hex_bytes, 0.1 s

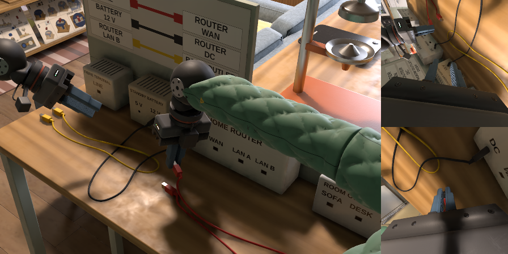R -30 664 769, -19 98 2, 89 16 43, 7. L -215 584 855, 81 58 -1, -53 74 42, 30. Base. Camera 721, 1 60 80, 100 -1 0

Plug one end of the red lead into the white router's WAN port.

7EE7CD7BB89888495CFFF88C765876800800800BA2800800800
